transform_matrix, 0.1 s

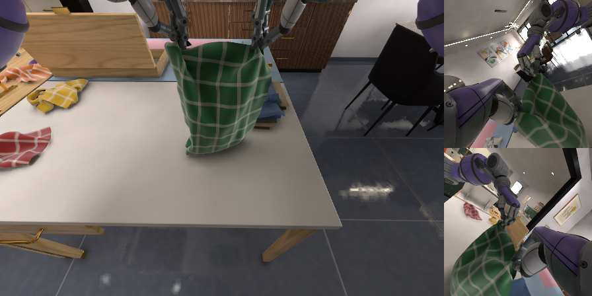R 554 -75 1124, 27 26 -93, 49 79 36, 0, tips 15 42 123, 21 52 126, 3 48 124, -12 47 121. L 554 87 1123, 28 -24 -93, -53 77 -35, 0, tips 13 -60 116, 22 -53 124, 3 -55 125, -13 -51 122. Base. Head 0 50. Camera 180 0 1248, 64 0 -77, 0 -100 0
right matrix: -0.826 0.495 0.271 0.554 0.557 0.790 0.256 -0.075 -0.087 0.362 -0.928 1.124; gripper: 0.000; thumb: 0.015 0.042 0.123; index: 0.021 0.052 0.126; middle: 0.003 0.048 0.124; ring: -0.012 0.047 0.121
left matrix: -0.800 -0.533 0.276 0.554 -0.594 0.769 -0.236 0.087 -0.086 -0.353 -0.932 1.123; gripper: 0.000; thumb: 0.013 -0.060 0.116; index: 0.022 -0.053 0.124; middle: 0.003 -0.055 0.125; ring: -0.013 -0.051 0.122
base: 0.000 0.000 0.000
head: -0.002 0.872

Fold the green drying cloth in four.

right matrix: -0.826 0.502 0.256 0.539 0.557 0.795 0.240 -0.084 -0.083 0.341 -0.937 1.112; thumb: 0.020 0.075 0.105; index: 0.018 0.026 0.113; middle: 0.005 0.039 0.119
left matrix: -0.804 -0.535 0.260 0.538 -0.589 0.774 -0.230 0.078 -0.078 -0.338 -0.938 1.112; thumb: 0.020 -0.072 0.107; index: 0.020 -0.036 0.115; middle: 0.005 -0.046 0.120
head: 0.000 0.869
